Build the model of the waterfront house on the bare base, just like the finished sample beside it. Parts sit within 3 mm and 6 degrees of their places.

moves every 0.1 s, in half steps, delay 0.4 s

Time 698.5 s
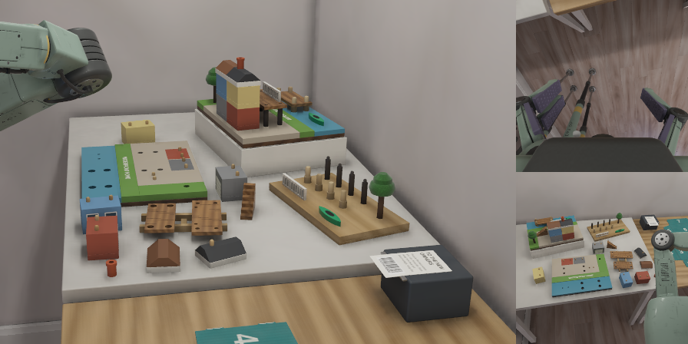C521 R380605492500600500501500400120e423570567

hold
R505502503500498500500
R516502510500494500460
R537506521500488500460
R560510533500480500460
R576512542500472500460
R587514549500468500460
R586514547500470500460e483510581
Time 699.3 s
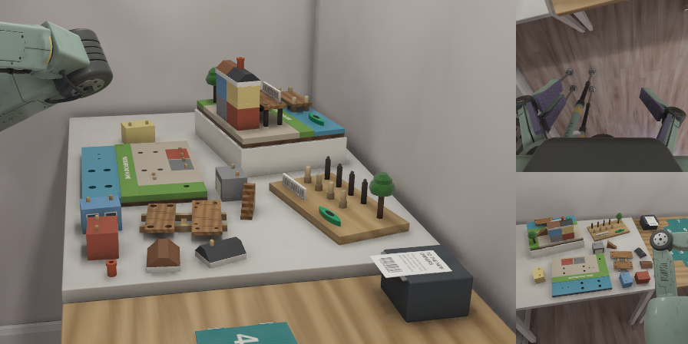C521 R384606494500600500505500400111e423572571

R582512546502472499460e470490579
R563508536502478499460e475488556
R541506523502484499462
R523504512
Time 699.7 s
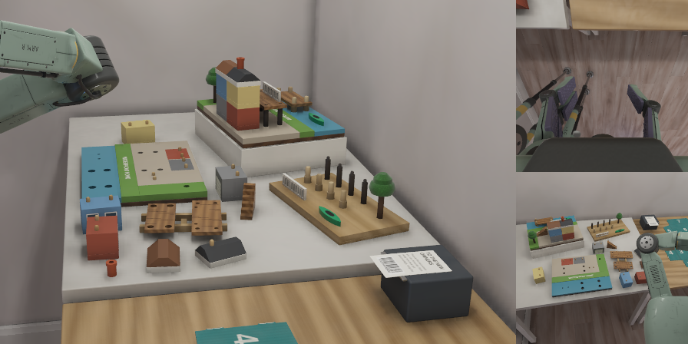C521 R401609504499600500526500403075e422577588

hold
hold
hold
hold
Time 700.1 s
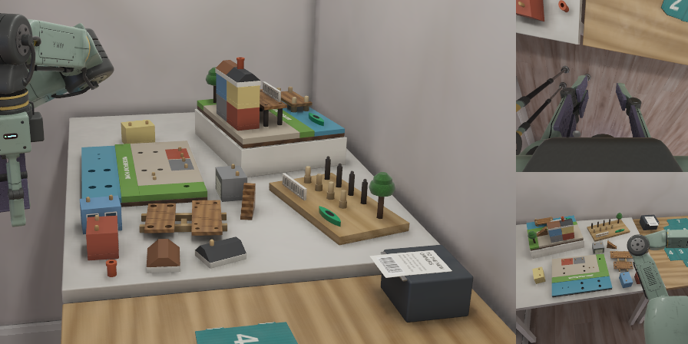C521 R411610510499600500538501407039e418576596

B504500502
B514502508
B528504515
B541506522
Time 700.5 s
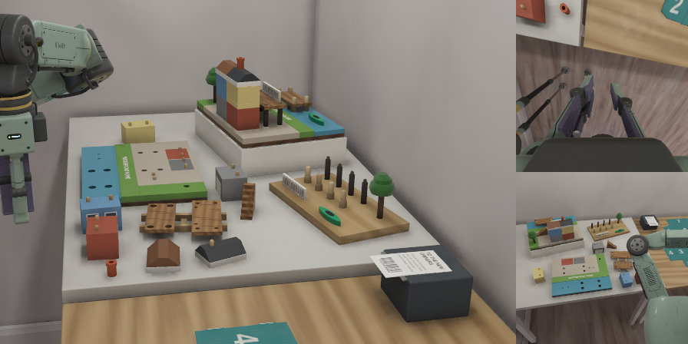C521 R411610510500600500538500407028e418576596

B551507527
B558508532
B562509534
B562509534
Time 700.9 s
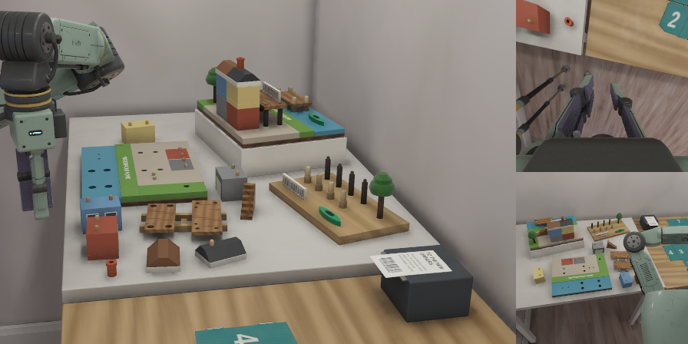C521 R423610517500600501541500409028e427576603

B558508531
B551507528
B541506523
B529504516
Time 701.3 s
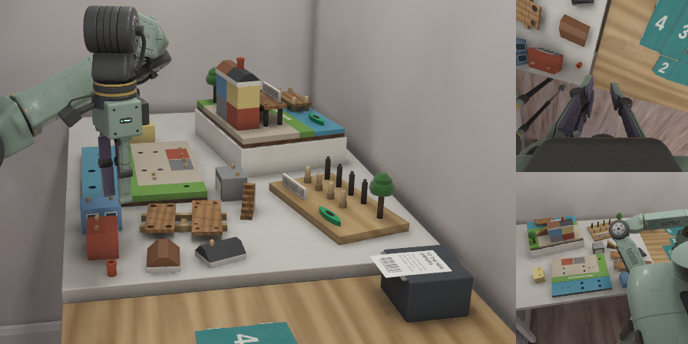C521 R453610534500600500550500413028e447576620

B515502508
hold
hold
hold
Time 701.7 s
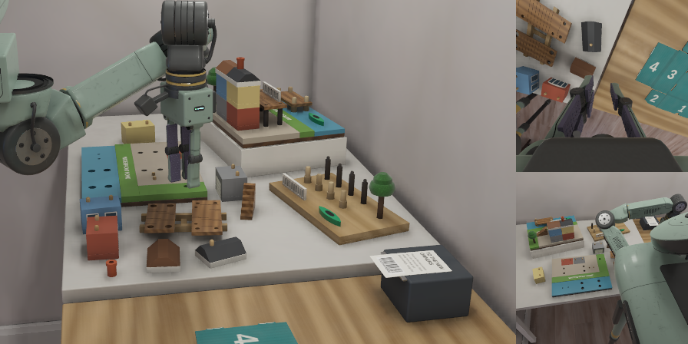C521 R473611549499600500556500417028e461576635

hold
hold
hold
R509502508500496500500
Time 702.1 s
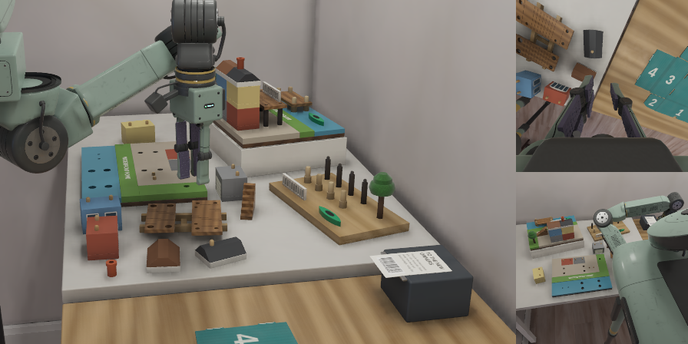C521 R473610550500600500556500417028e462576635

R521504519500492500500
R541506536500484500500
R556506549500476500500
R571508560500470500500
R579512567500468500500e468494533
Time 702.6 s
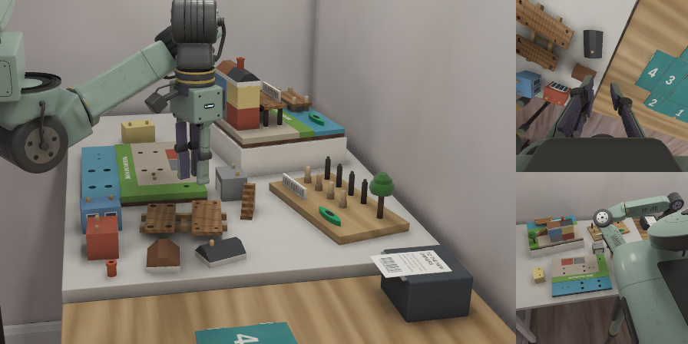C521 R475611551500600500558501418028e461576636

R581512570502468499500e461478531
R581510572502466499500e470486523
R581510570500466497500e483502517
R583512568500466497500
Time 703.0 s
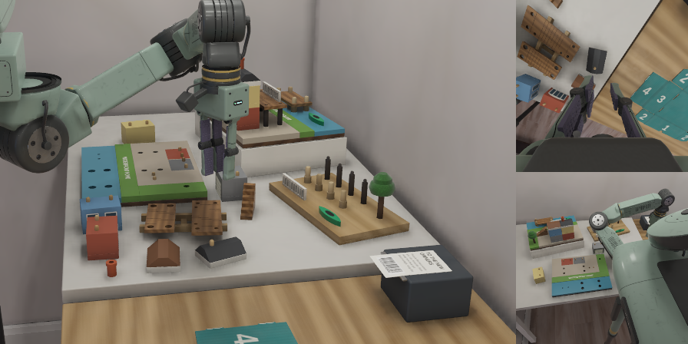C521 R487612562499600500571501430028e456578643

R581512570502468499500
R581510570502468499500
R583510568500466497500
R583510568500466497500
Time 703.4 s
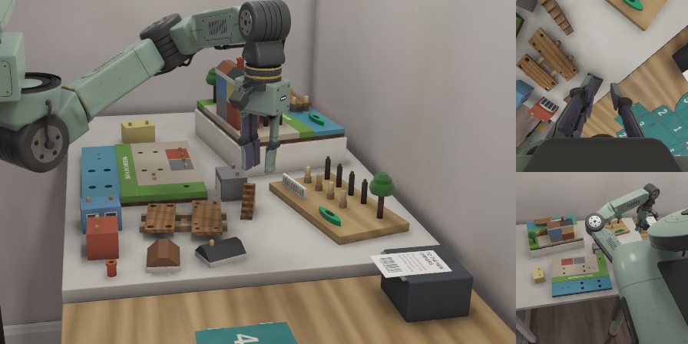C521 R504615577499600500586501450028e452577647

R583512568502466499500
R583512568502466499500
R583512568500466497500
R584512570500466497500
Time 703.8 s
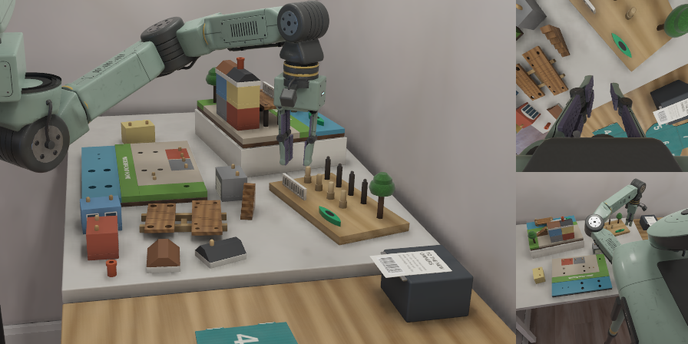C521 R521617592499600500596501472028e454579646

R582516567502468499500
R574520558502472499500
R556524544500478497500
R539528530502484496500
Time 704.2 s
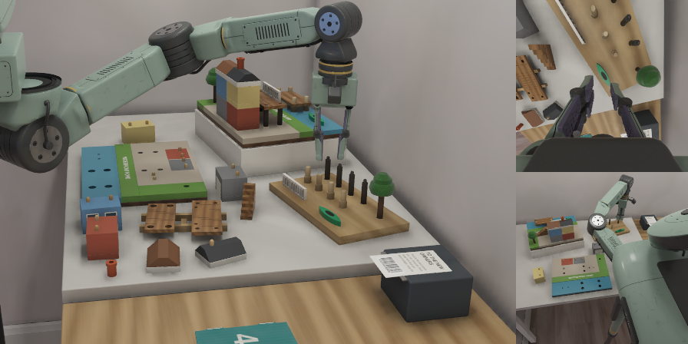C521 R539619608499600500600501497028e459581641

R519530513
R506526500
R500516497
R500506497500500500500
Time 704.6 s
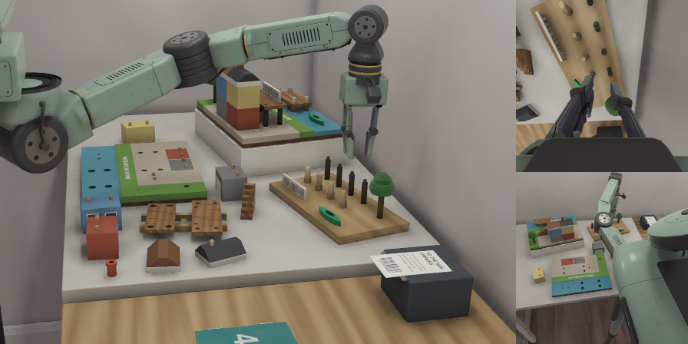C521 R552624620499600499599501516028e466584634

hold
hold
R500500500
hold
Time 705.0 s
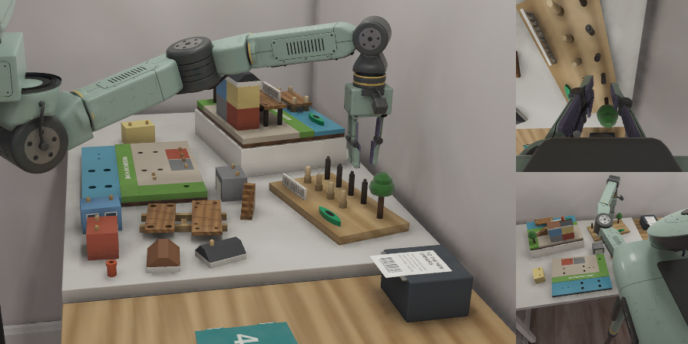C521 R553628621500600500598500518028e466586635

hold
R503506495
R506514489
R506528489
R503540492
R502552496
R502554499
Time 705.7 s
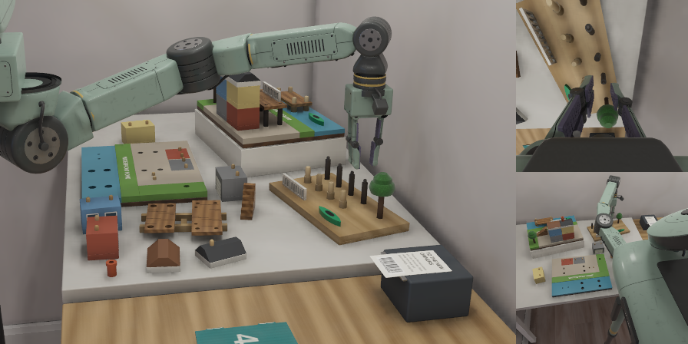C521 R554629620500600500598500518028e467586635

R498542501
R498528501
hold
R500504500
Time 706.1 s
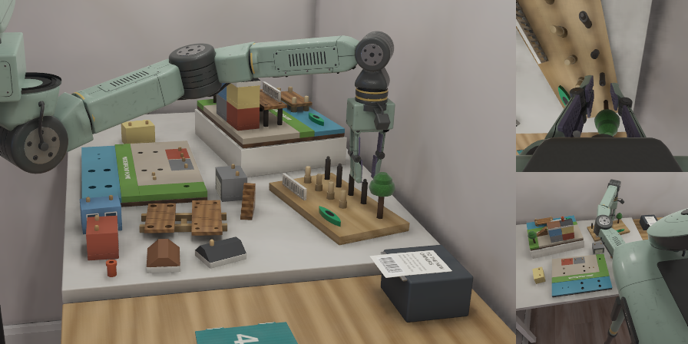C521 R554638618500600500598500518028e467591636

hold
R500500500500500500480
hold
hold
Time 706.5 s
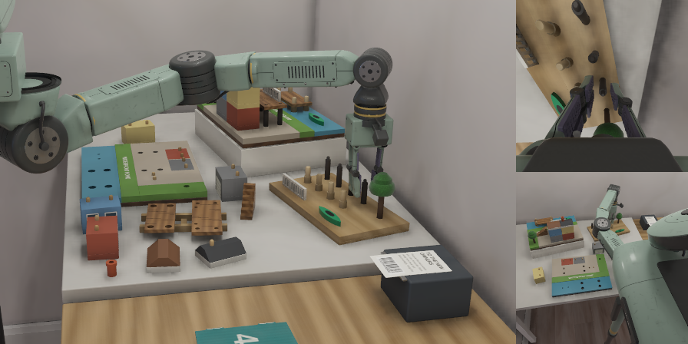C521 R554643619500600500598500518028e467593637

hold
hold
hold
hold
R500500500500500500496
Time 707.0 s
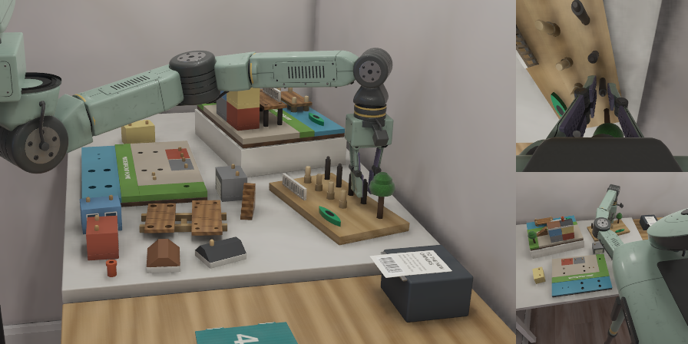C521 R554643619500600500598500518011e467593637

R500492500
R500480500
R496458501
R485438505
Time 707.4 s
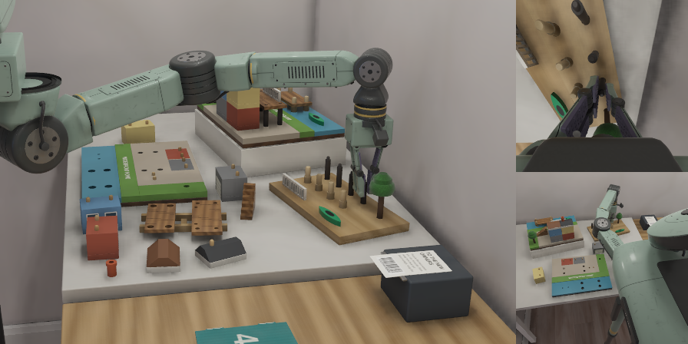C521 R554643618500600500598500518011e467593637

R465432514
R436440524
R413462533
R400482537498498501500
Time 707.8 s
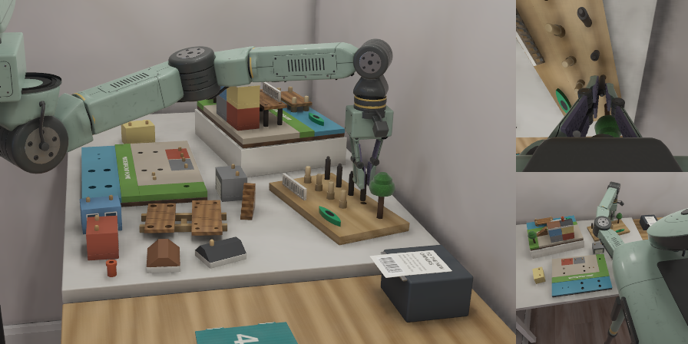C521 R553635619500600500598500518011e466589637

R392494538
R388498542
R389500540
R391500539
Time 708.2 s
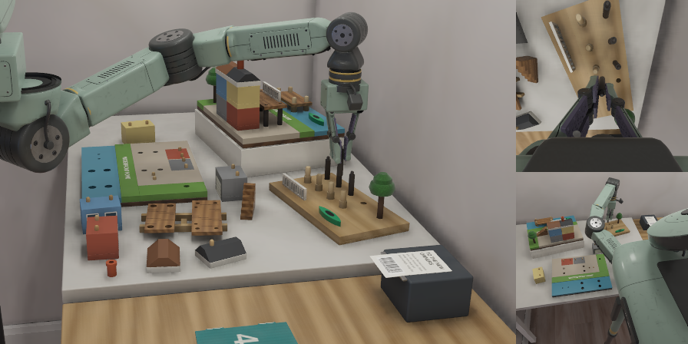C521 R537626625501600501598499518011e451583650

R391500539
R392500540500498503500
R391500539
R389500540
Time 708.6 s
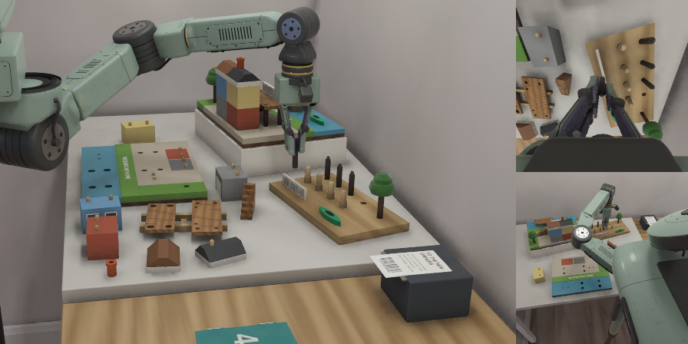C521 R513626633501600501598499518011e430583664

R388500542e380496517
R389500540e376484504
R391500539498498501500e378492497
R391498539
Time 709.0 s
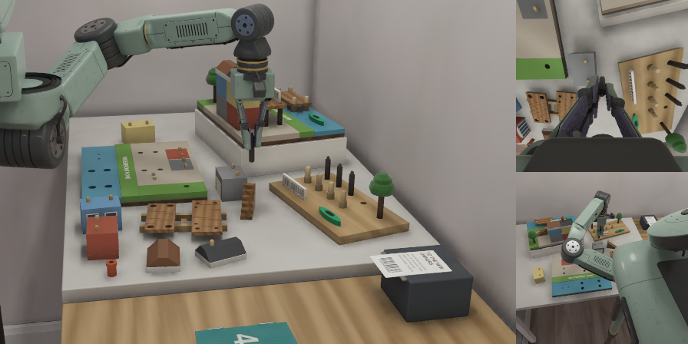C521 R490626641501600501598499519011e407584671

R391500542e378502481
R391500542e376490467
R392502538e384502463
R392508538e386504453
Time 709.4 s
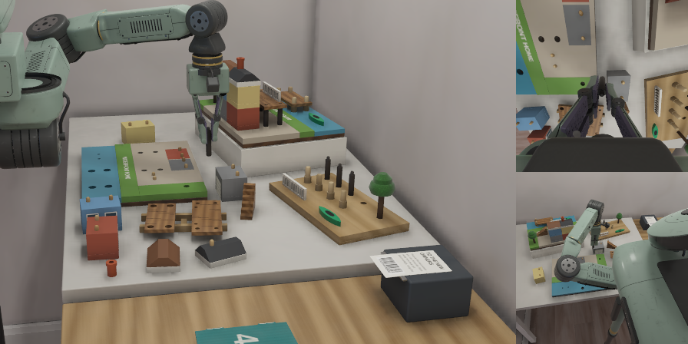C521 R467625649501600501598499520011e381583671

R410522533e403500452
R434538525500498503500e429508464
R461546516
R484542506
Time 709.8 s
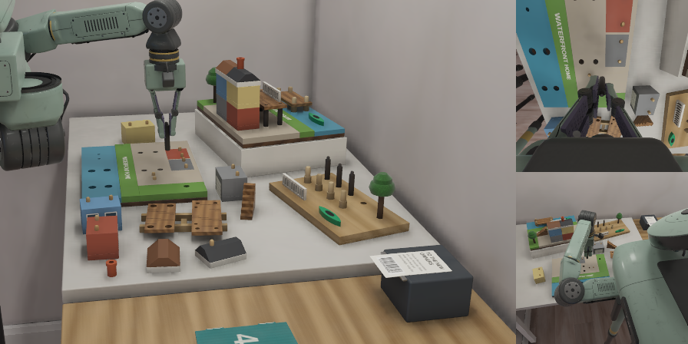C521 R444626656501600500598499520011e355583662

R496526501
R500512500
hold
hold
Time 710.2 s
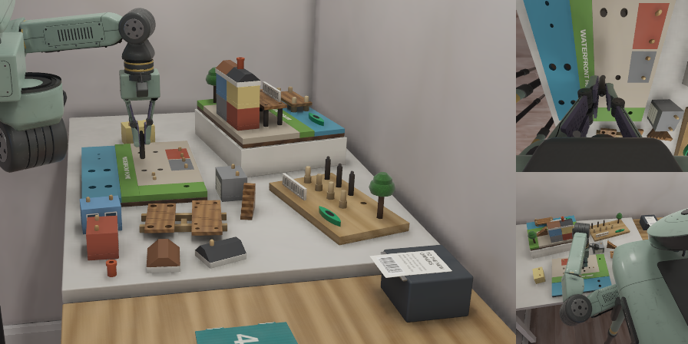C521 R434634660500600500598500521011e345586657

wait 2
R503500497
R506504495
R506506492
R506506492
R508504493
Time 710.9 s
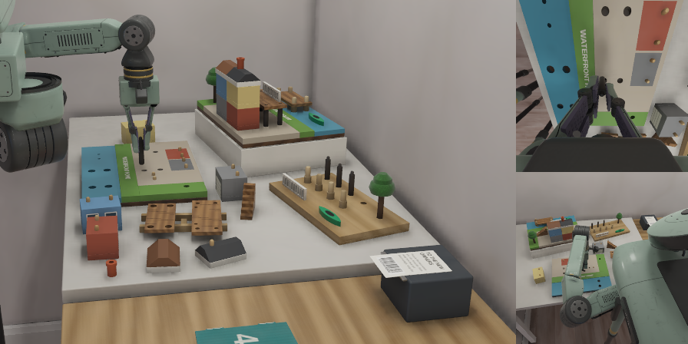C521 R434636660500600500598500521011e345587657

R505506496
R502510499
R500512500
R500512500
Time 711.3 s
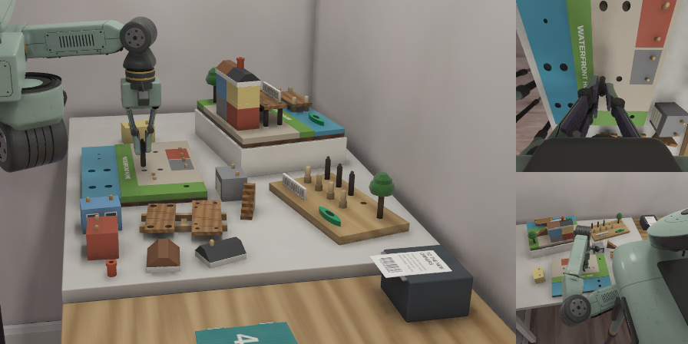C521 R436637658500600500598500521011e346587658

R500512500
R500512500
R500512500
R500512500
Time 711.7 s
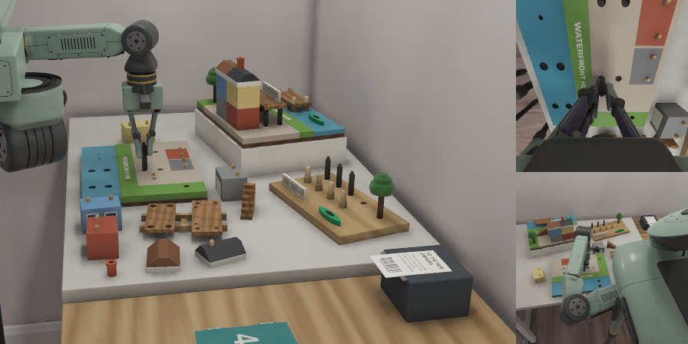C521 R436639658500600500598500521011e346588659

R500512500
hold
hold
R500500500
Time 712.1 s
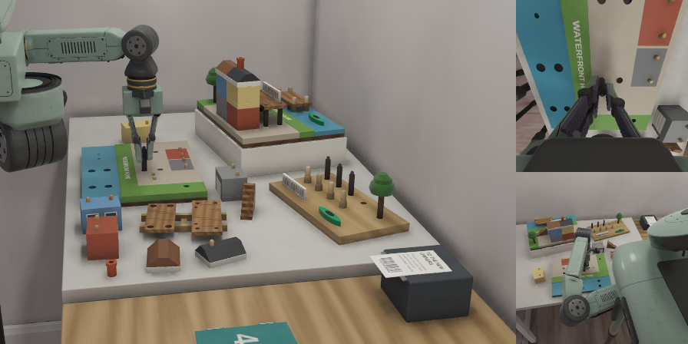C521 R436642658499600500598500521010e346589659

hold
hold
hold
R500500500500500500511
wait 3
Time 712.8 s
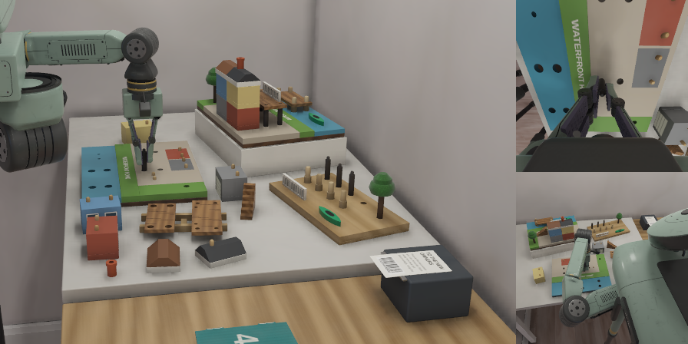C521 R436642658500600500598500521010e346590659

R500496500
R500488500
R500472500
R504450499
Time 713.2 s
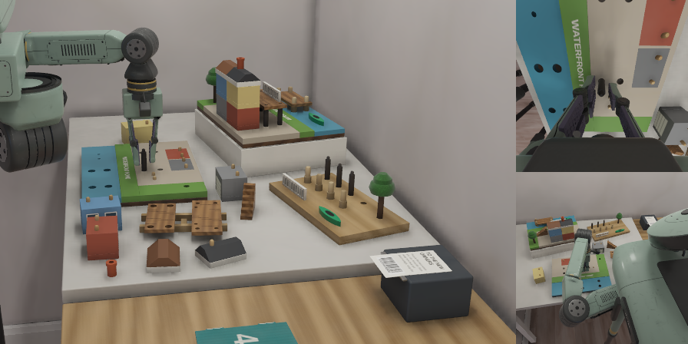C521 R436642658500600500598500521022e346590659

R515438495500500500506
R538448489
R562468483
R585486476
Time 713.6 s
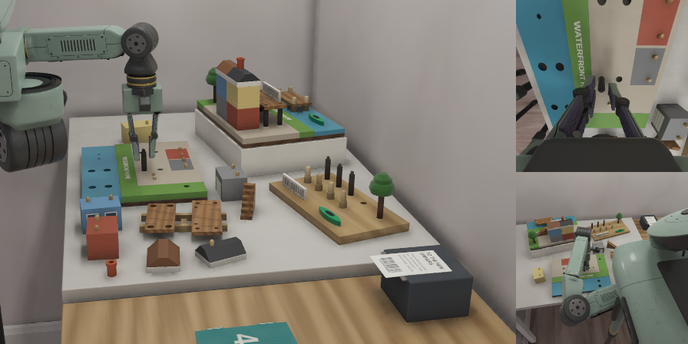C521 R436637658500600500598500521022e347587659

R601494473
R606498472500502497500
R607498471500502497500
R607496471e610476511
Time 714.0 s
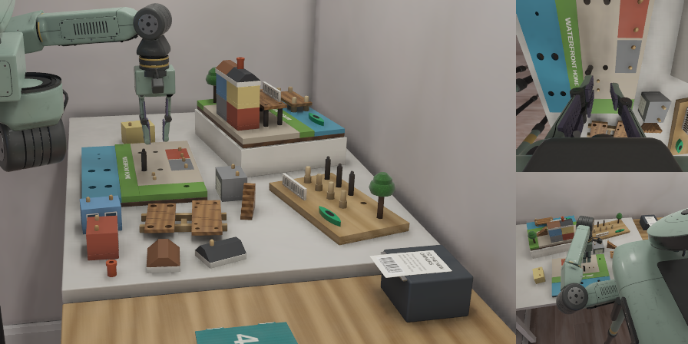C521 R448629655499600500598501521028e360580663

R607496471
R606496472e610498502
R606498472e613524505
R607498471500502497500e614524497
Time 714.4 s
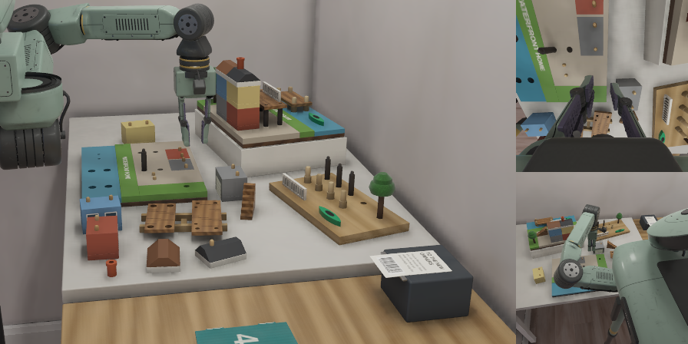C521 R471628649499600500598501520028e383575668

R607498471
R604498473
R608496472
R607498471502502499500
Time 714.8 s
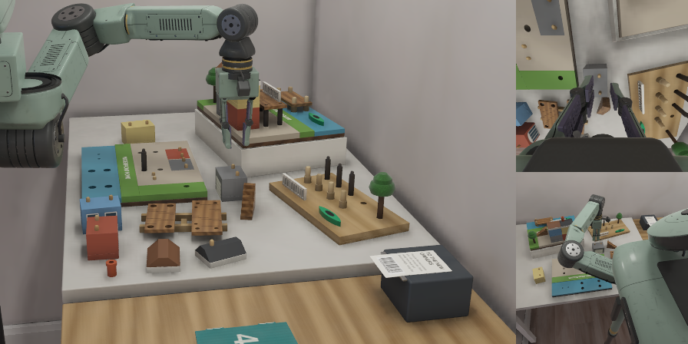C521 R494627643500600500598500520028e408577669

R607498471
R606498472
R607498474
R602500475
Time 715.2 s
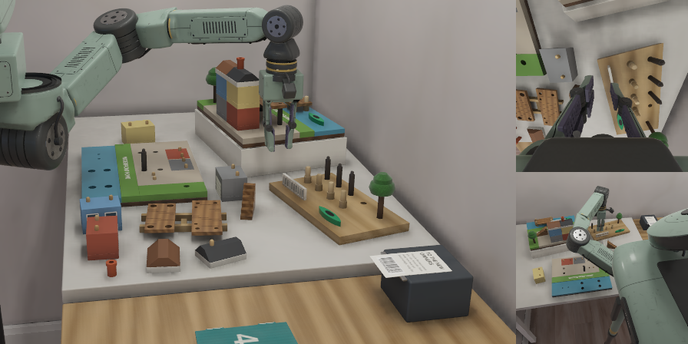C521 R516626638499600500598501519028e430577662

R593504475
R568516484500502497500
R543528492
R518532500
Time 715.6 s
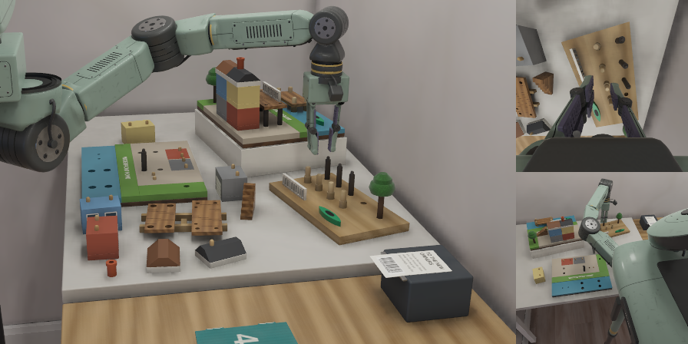C521 R538626632499600500598501519028e451580649

R506528500
R500514503
hold
hold
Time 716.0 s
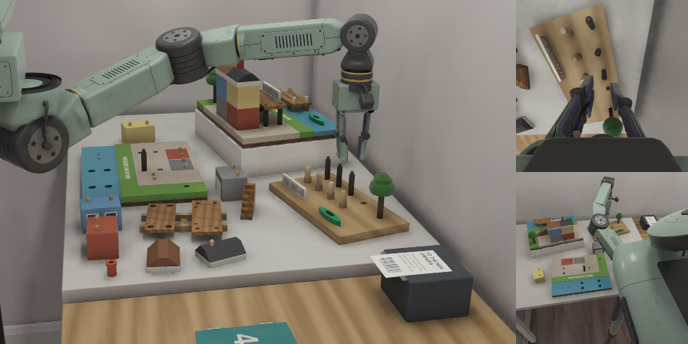C521 R549631629500600500598500518028e460583641

hold
hold
R500510500
R500522500
R501540502
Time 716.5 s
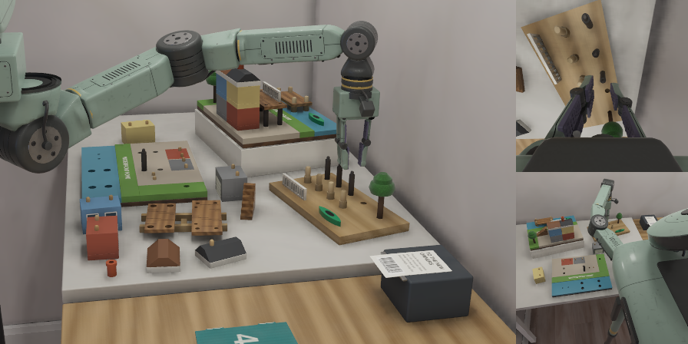C521 R549632630501600500598499518028e460584642

R501548502
R500542500
R500528500
R500512500
hold
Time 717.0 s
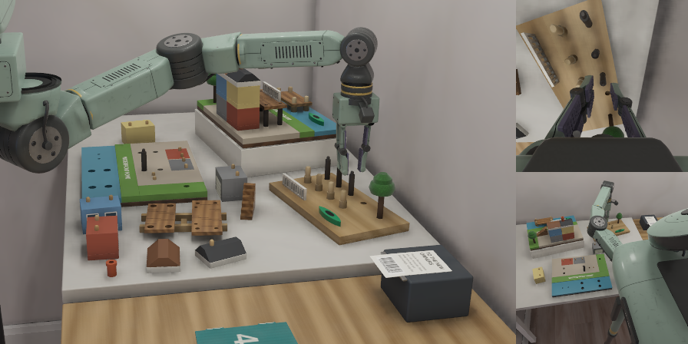C521 R549638630501600500598499518028e460587644

hold
R500500500500500500480
hold
hold
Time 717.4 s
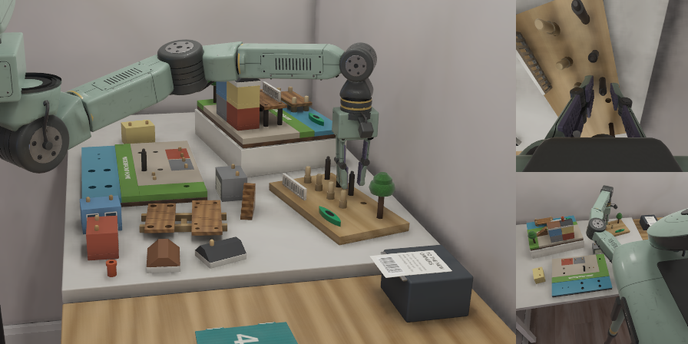C521 R549643630501600500598499518028e460589644

hold
hold
hold
hold
R500500500500500500496
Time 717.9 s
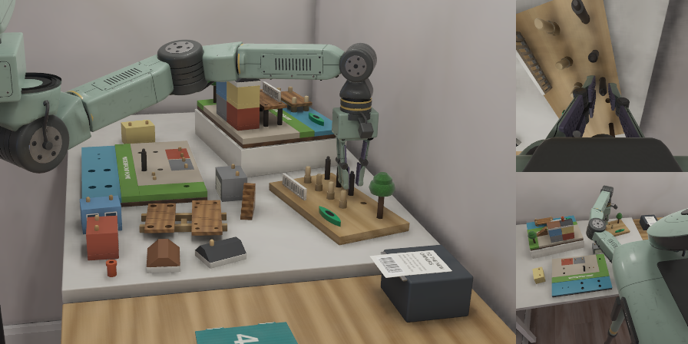C521 R549643630501600500598499518013e460589644

R500498500
R500488500
R498472501
R491450502
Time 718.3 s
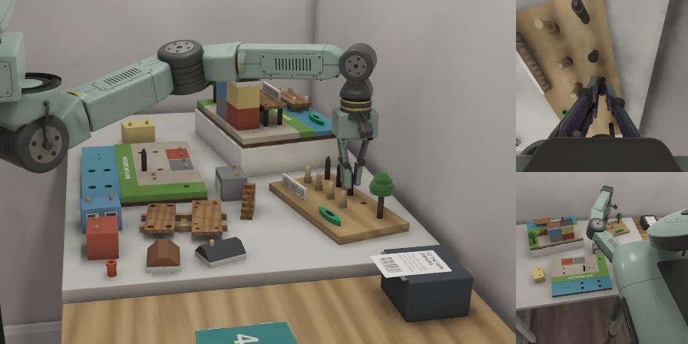C521 R549643630501600500598499518011e460589644

R480434507
R454436514
R429448522
R409470529498498501500
